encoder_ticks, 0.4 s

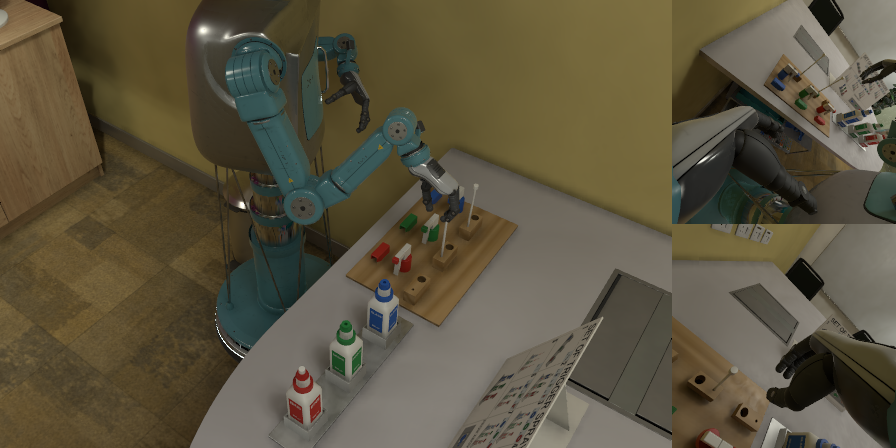R joints 23 13 -4 123 -5 -108 29, 466 -294 242, 0 0 -100, 89 -46 0, 26, tips 15 26 124, 21 67 126, 4 68 125. L joints -35 12 15 134 76 -82 35, 190 133 183, -32 -92 -22, -80 14 58, 96, tips 15 12 123, 21 -106 124, 4 -106 125. Torso joints 367. Base. Camera 428 -1448 1281, -12 71 -69, 99 16 -1
2305,2192,2000,3451,1986,818,2373,26,15,26,124,21,67,126,4,68,125,1645,2190,2220,3571,2913,1120,2443,96,15,12,123,21,-106,124,4,-106,125,367,0,0,2048

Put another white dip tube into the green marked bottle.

2334,2179,1875,3356,1954,873,2486,26,15,27,124,21,67,126,4,68,125,1645,2190,2220,3571,2913,1121,2443,96,15,12,123,21,-106,124,4,-106,125,367,0,0,2048
